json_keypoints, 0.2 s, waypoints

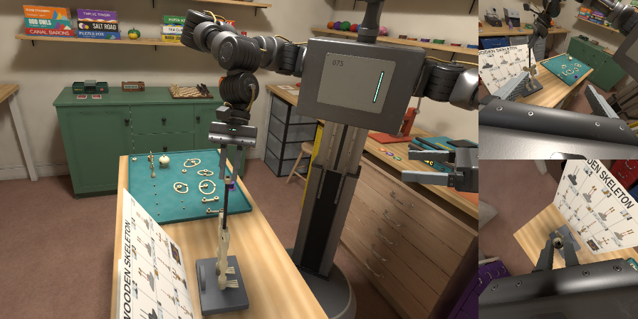R 642 -188 377, 45 16 -88, 33 -94 0, 19. L 527 184 467, -13 -95 -27, -99 13 0, 110. Base. Camera 1179 77 726, -81 -36 -45, -44 89 8
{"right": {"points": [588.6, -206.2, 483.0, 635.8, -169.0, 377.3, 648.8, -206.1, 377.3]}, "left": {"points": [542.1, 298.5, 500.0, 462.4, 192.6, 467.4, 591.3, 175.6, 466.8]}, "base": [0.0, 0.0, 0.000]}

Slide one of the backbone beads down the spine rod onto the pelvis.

{"right": {"points": [588.2, -207.3, 477.0, 636.6, -174.3, 371.2, 646.6, -202.8, 371.1]}, "left": {"points": [541.4, 297.3, 500.3, 461.8, 191.5, 467.5, 590.6, 174.5, 467.0]}, "base": [0.0, -0.1, 0.000]}
